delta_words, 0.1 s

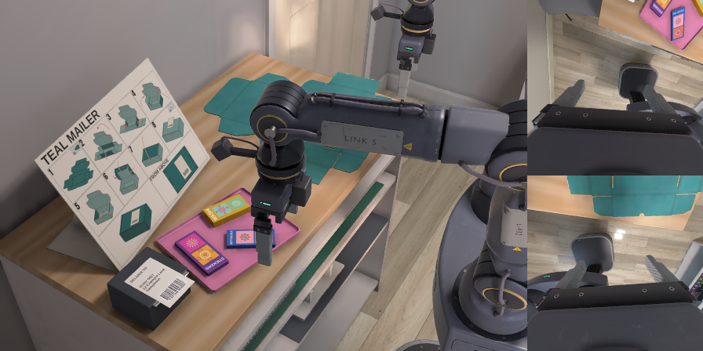R 325 784 1260, 0 100 0, 36 0 93, 110. L 21 715 706, 0 100 0, 36 0 93, 110. Base. Camera 1040, 0 65 76, 100 0 0

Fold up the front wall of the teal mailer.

R right 1 away 1 tipaway 0 L right 1 up 1 away 1 tipaway 0 B506442466
